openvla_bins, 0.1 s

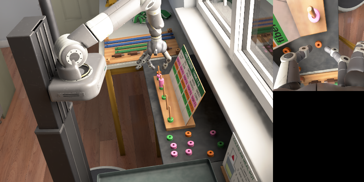R 130 -145 2009, 11 82 56, -98 -1 21, 40, tips 0 -33 176, 30 122 160, 0 30 178, -30 125 156. Camera 1083, -11 -82 -56

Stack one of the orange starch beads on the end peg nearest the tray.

128 129 129 128 128 128 67 128 128 128 128 128 128 128 128 128 128 128 128
